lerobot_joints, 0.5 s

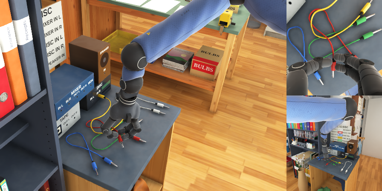R joints 99 38 -119 104 -61 -6 -72, 784 -221 40, 14 2 -99, -69 -72 -12, 4, tips 0 -17 159, 15 7 161, -15 13 161. Torso joints 719. Base. Camera 370 527 873, 32 -74 -60, -89 -44 7
{"j1.pos": 98.8, "j2.pos": 38.3, "j3.pos": -119.3, "j4.pos": 103.7, "j5.pos": -60.6, "j6.pos": -6.0, "j7.pos": -72.3, "grip.pos": 3, "thumb_x.pos": 0.0, "thumb_y.pos": -16.6, "thumb_z.pos": 159.1, "index_x.pos": 15.2, "index_y.pos": 7.5, "index_z.pos": 161.3, "middle_x.pos": -15.2, "middle_y.pos": 12.9, "middle_z.pos": 160.8, "t1.pos": 718.6, "forward.pos": 0.0, "left.pos": 0.0, "turn_left.pos": 0.0}

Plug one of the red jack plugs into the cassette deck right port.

{"j1.pos": 96.2, "j2.pos": 38.5, "j3.pos": -115.1, "j4.pos": 101.0, "j5.pos": -62.3, "j6.pos": -9.3, "j7.pos": -41.8, "grip.pos": 0, "thumb_x.pos": 0.0, "thumb_y.pos": -12.0, "thumb_z.pos": 156.6, "index_x.pos": 15.2, "index_y.pos": 2.7, "index_z.pos": 158.7, "middle_x.pos": -15.2, "middle_y.pos": 8.5, "middle_z.pos": 158.8, "t1.pos": 719.3, "forward.pos": 0.1, "left.pos": 0.0, "turn_left.pos": 0.0}
